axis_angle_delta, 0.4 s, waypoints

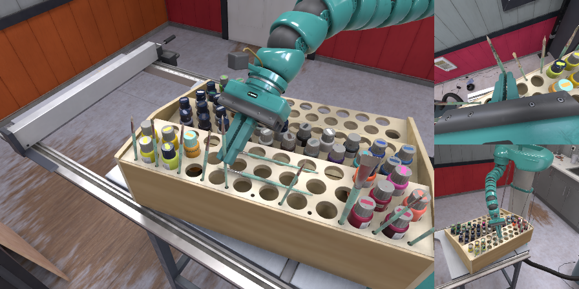R 842 284 239, 49 64 -59, 79 -61 0, 4. Camera 827 628 609, 6 -71 -70, -100 -3 -6

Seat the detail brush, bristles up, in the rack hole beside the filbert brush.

position: 0.0 0.0 -0.7; rotation: -0.96 0.21 -0.17 0.2; gripper: 0.0
